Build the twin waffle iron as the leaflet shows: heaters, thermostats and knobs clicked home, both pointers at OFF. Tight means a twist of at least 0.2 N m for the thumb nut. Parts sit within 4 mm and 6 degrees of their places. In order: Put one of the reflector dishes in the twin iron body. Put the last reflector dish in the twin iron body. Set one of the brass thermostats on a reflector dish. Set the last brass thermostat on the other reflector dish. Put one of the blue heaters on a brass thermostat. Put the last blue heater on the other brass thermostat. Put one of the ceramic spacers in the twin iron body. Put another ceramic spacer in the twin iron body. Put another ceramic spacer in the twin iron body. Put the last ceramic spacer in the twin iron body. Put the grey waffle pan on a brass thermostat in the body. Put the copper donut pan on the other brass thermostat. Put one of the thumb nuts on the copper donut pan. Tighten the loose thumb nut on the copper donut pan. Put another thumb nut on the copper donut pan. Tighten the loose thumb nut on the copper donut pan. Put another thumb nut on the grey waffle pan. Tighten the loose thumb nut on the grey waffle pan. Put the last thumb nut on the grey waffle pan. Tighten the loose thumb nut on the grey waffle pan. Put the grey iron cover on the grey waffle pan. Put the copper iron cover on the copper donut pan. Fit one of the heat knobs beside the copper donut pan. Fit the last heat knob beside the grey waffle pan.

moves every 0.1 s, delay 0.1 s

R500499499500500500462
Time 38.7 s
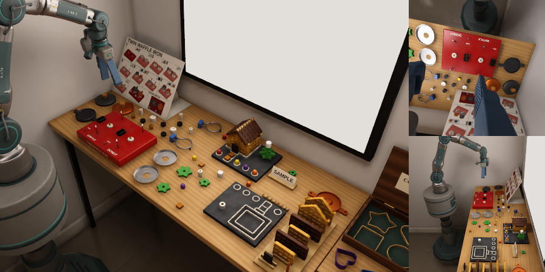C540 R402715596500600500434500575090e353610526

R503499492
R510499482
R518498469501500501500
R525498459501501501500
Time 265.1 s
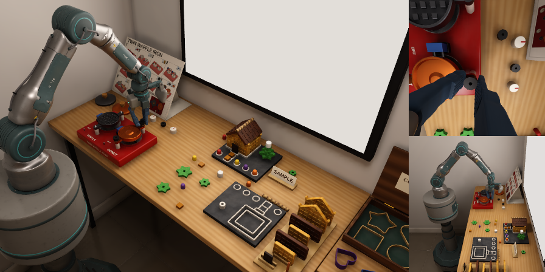C540 R438768587500600500596500529024e399631539

R500498492499563500500
R499498492499559500500
R499498494499539500500
R499498497499517500500
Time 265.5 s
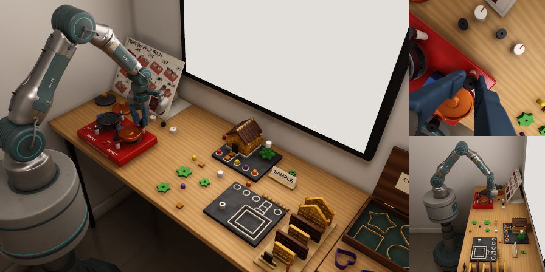C540 R438768585500600501589501455024e399630538

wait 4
R500498498
hold
R500497498
hold
hold
R501497497500500500510
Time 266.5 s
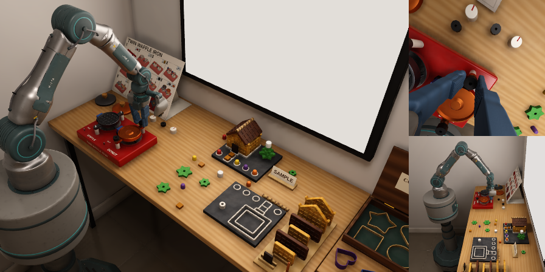C540 R438768585499600500588501452024e399630538

R502496497500500500509
R503496497
R502496498500495500500
R501499502500475500500
R501499506500452500500
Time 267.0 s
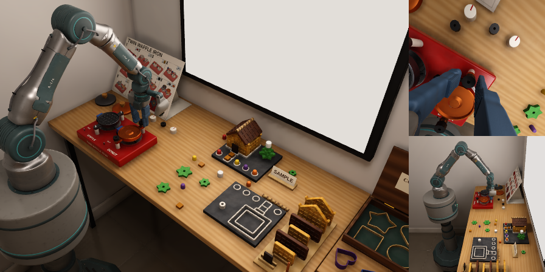C540 R439767584499600500590501457033e399630537

R500499508500439500500
R498499508500437500500
R496499507501437500500
R495499506501436501500
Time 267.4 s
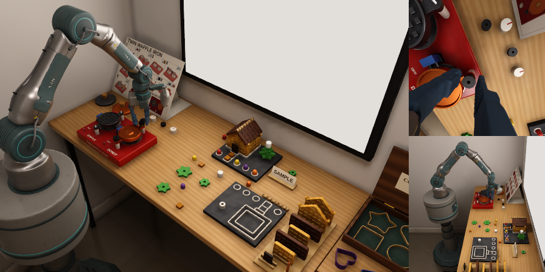C540 R439767588500600499593500537033e399631539

R494499505501436501500
R492499504500437500500
R491498502501437500500
R490498500501436500500
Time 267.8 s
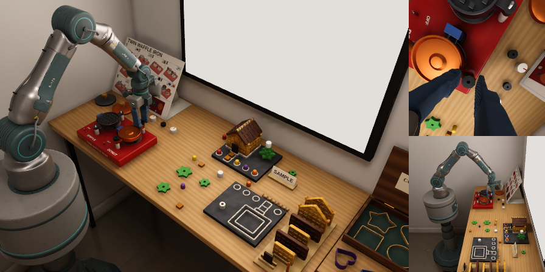C540 R437767590500600499530501595033e397631541

R492499498500436501500
R492499496500437501500
R492499495500437501500
R493499493501440500478
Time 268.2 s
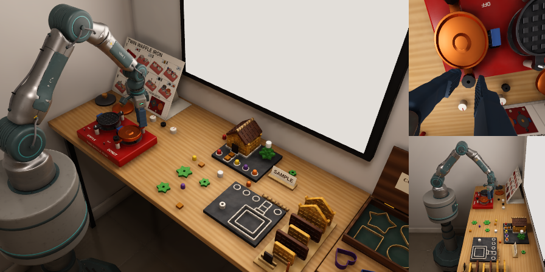C540 R433767589500600500445500584033e396630540

R497499494500461500500
R501500495500484500500
hold
R500499502500504500500
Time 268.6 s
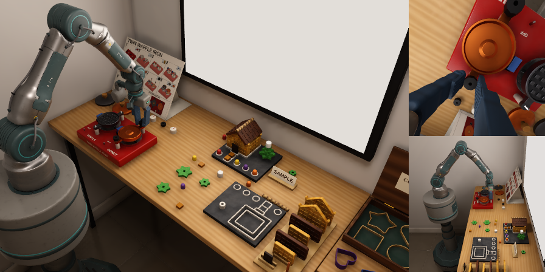C540 R433767587500600500413500550024e396629539

R501499504500525500500
R503499505499548499500
R505499505499562499500
R507499504499565499500
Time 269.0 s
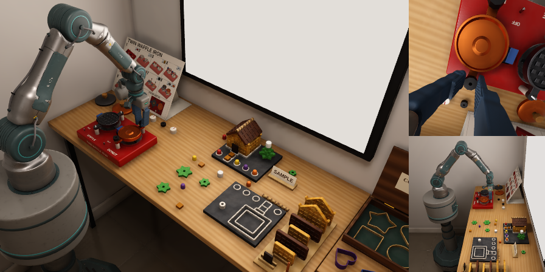C540 R433767588500600500442500581024e396630540

R508499503499565499500
R508499501499565499500
R508499499499565499500
R508499497499565499500
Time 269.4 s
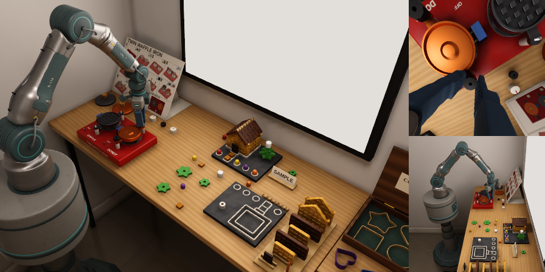C540 R436767589499600500526500596024e398631540

R507499495499564499500
R506499493498564499500
R504498492498565500500
R503498491499565500500
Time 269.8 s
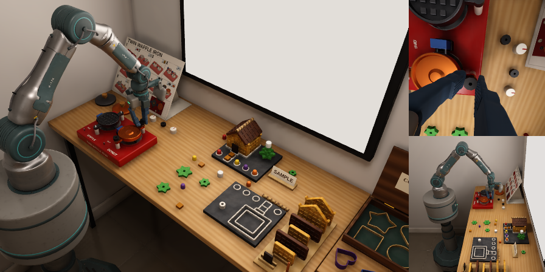C540 R438767588500600500591500541024e399631539

R501498491499565500500
R499498491499561500510
R500498492499540500509
R501497494499517500500
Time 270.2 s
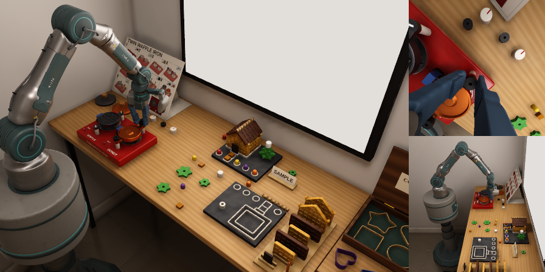C540 R439768585500600501591500458024e399630538

R502497497
R501498499499496500500
R501499502500475501500
R501499506500453501500
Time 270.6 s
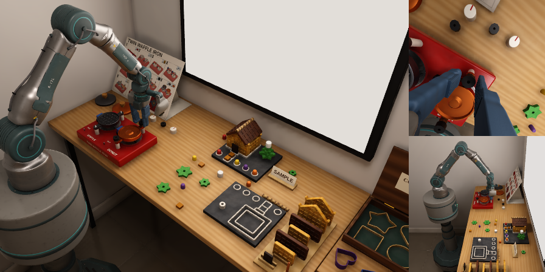C540 R439767584500600500590500457033e399630538

R500499508501439500500
R498499508500436500500
R496499507500436500500
R495499507501437500500
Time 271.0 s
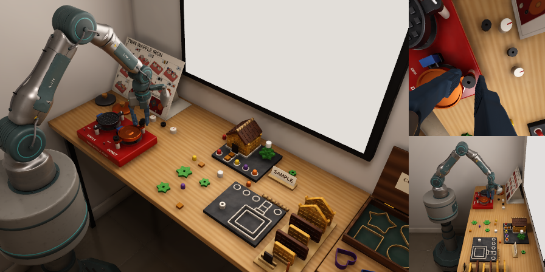C540 R439767588500600499593501537033e399632540

R494499505501437501500
R492498504501436501500
R491498502500436501500
R491498500501437500500
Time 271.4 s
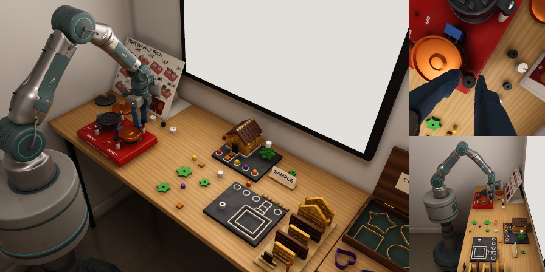C540 R437767590500600500530501595033e397631541

R491499498501437500500
R492499496501436501500
R492499494500436501500
R494499494500441500478
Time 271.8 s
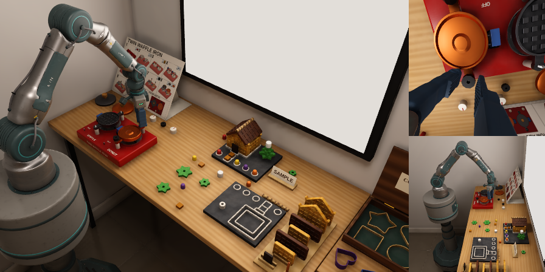C540 R433767589500600500445500583033e396630540

R497499495500461500500
R500500496
R500499500
R500499500500504500500
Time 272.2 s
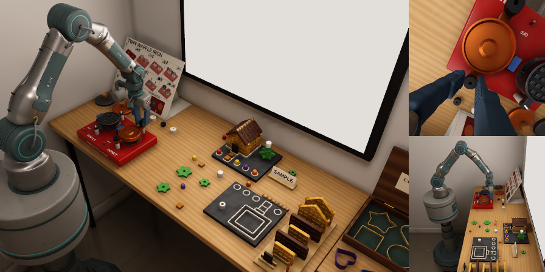C540 R433767587500600500414500550024e396630539

R501499502500525500500
R503499504499548499500
R505499504499562499500
R506499503499564499500
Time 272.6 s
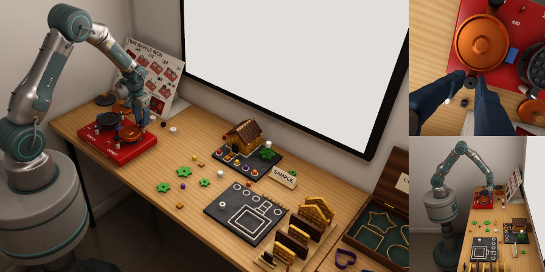C540 R434767588500600500442500581024e396630540

R507499502499565499500
R507499500499564499500
R507499498499564499500
R507499497499564499500
